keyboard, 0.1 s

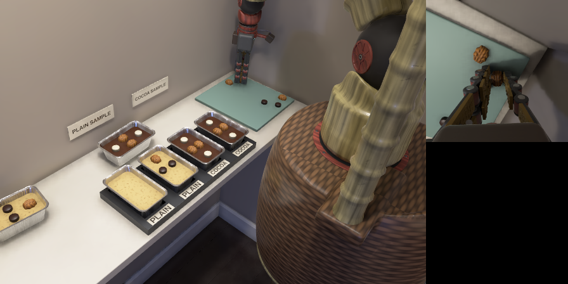R 157 761 1298, 0 100 0, 21 0 98, 22. Base. Camera 796, 4 64 77, 100 -7 0

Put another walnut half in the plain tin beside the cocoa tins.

> r8 x2
